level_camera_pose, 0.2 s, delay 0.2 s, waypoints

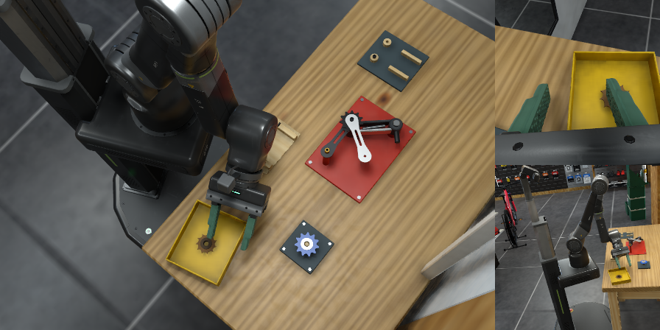R -134 1040 233, -28 61 -74, -94 -1 34, 60. Camera 1109, -9 94 34, 100 9 0
R466760308472561426406499534060

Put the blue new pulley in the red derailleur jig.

R491760306495561421400500506060
